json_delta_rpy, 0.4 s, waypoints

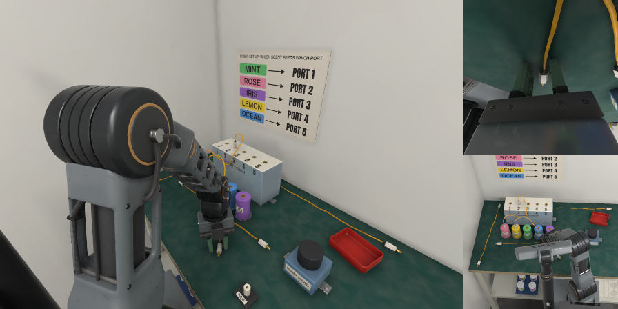R 316 153 14, -5 -9 -99, 89 -46 0, 32. Base. Camera 94 -205 530, 55 69 -47, 78 -63 -2

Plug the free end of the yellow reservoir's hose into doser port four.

{"arm": {"position": {"x": 0.9, "y": 0.3, "z": -0.1}, "rotation": {"roll": 0.0, "pitch": 0.0, "yaw": 0.2}, "grip": 0.00}}
